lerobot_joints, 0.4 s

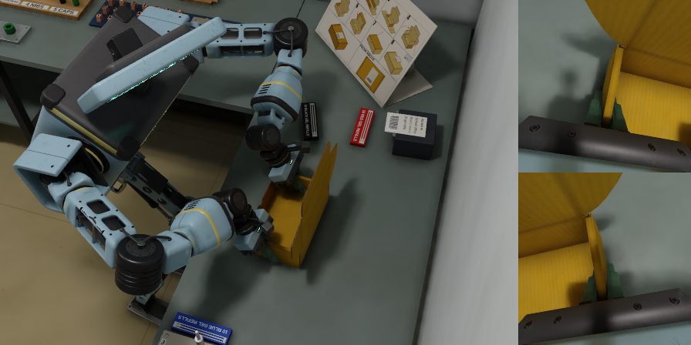R joints 133 31 -118 118 -128 67 -82, 543 -119 828, 56 1 -83, 3 -100 1, 9. L joints 123 31 -106 117 -132 79 -82, 539 106 830, 57 2 -82, 4 -100 0, 10. Torso joints 347. Base. Camera 889 -834 2229, -28 54 -80, 91 41 -4
{"right_j1.pos": 132.9, "right_j2.pos": 30.5, "right_j3.pos": -117.8, "right_j4.pos": 117.5, "right_j5.pos": -128.2, "right_j6.pos": 66.9, "right_j7.pos": -81.7, "right_grip.pos": 8, "left_j1.pos": 122.7, "left_j2.pos": 30.6, "left_j3.pos": -105.7, "left_j4.pos": 117.3, "left_j5.pos": -131.7, "left_j6.pos": 78.5, "left_j7.pos": -82.2, "left_grip.pos": 9, "t1.pos": 346.6, "forward.pos": 0.0, "left.pos": 0.0, "turn_left.pos": 0.0}

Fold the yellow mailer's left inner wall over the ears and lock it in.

{"right_j1.pos": 133.1, "right_j2.pos": 30.6, "right_j3.pos": -117.7, "right_j4.pos": 117.7, "right_j5.pos": -128.2, "right_j6.pos": 67.0, "right_j7.pos": -81.6, "right_grip.pos": 31, "left_j1.pos": 122.9, "left_j2.pos": 30.6, "left_j3.pos": -105.5, "left_j4.pos": 117.4, "left_j5.pos": -131.3, "left_j6.pos": 78.7, "left_j7.pos": -82.3, "left_grip.pos": 31, "t1.pos": 346.7, "forward.pos": 0.0, "left.pos": -0.1, "turn_left.pos": 0.0}
